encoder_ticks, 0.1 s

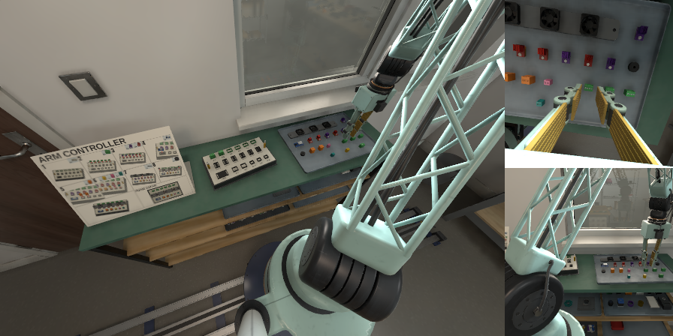R joints 46 35 115 0 31 -48, 506 -493 892, 0 0 -100, 4 -100 0, 34. Torso joints 76. Base. Camera 49 187 1495, 55 -18 -82, -31 -95 0
2572,2444,3351,2050,2398,1497,34,76,0,0,2048

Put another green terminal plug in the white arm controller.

2571,2448,3352,2048,2392,1500,34,76,0,0,2048
